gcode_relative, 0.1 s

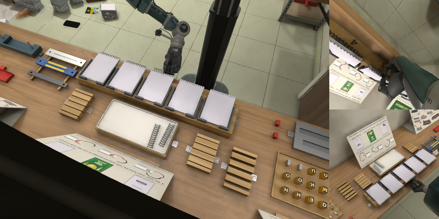R 366 -148 65, 97 9 21, 21 2 -98, 6, tips 18 31 107, 18 60 109, 7 43 68, -10 41 61, -21 40 55. Base. Camera 935 83 817, -46 -18 -87, -38 93 1

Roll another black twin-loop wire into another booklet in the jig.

G91 G1 X1.4 Y0.7 Z0.5 A0.1 B0.4 C3.0 S14.4
M100 (thumb) 0.0 -1.0 0.0
M100 (index) -0.5 4.1 -0.5
M100 (middle) 0.1 0.0 2.7
M100 (ring) 0.1 -0.2 2.3
M100 (little) -0.2 -0.5 1.6
